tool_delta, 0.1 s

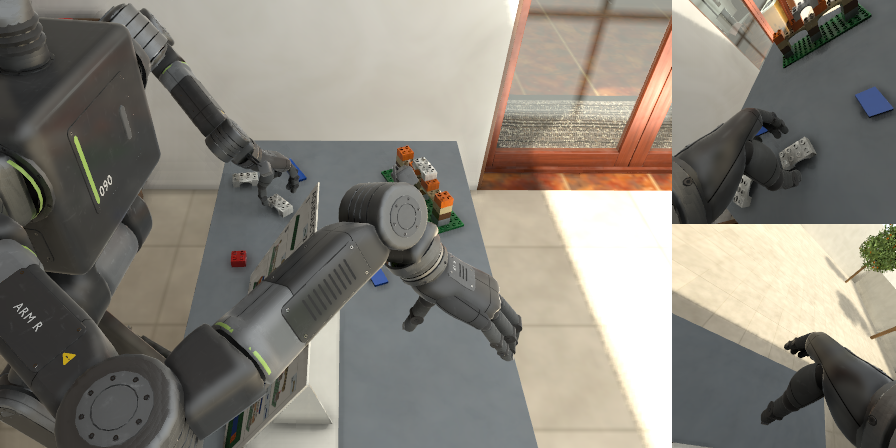R 155 592 435, 0 100 0, 99 0 -15, 96, tips 15 -12 123, 21 106 124, 4 106 125, -13 107 122, -28 104 102. L -134 879 1040, 0 100 0, -74 0 -67, 62, tips 15 -8 124, 24 -85 125, 6 -85 125, -10 -40 66, -21 -39 59. Base. Camera 1688, 0 69 73, 100 0 0

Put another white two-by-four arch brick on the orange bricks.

Rt500500500 L500500503500500500497t500497500i500503500m500502500r500500500l500500500 B500500500
